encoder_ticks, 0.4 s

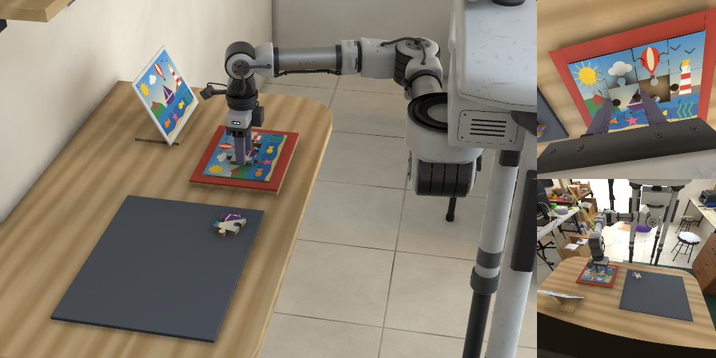R joints 87 93 -90 99 -87 90 14, 654 -319 40, 0 0 -100, -4 -100 0, 48. Torso joints 612. Base. Camera 312 1278 1030, 15 -83 -54, -99 -17 -2
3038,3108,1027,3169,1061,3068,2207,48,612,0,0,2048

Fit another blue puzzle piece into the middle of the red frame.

3038,3104,1021,3169,1056,3064,2208,38,612,0,0,2048
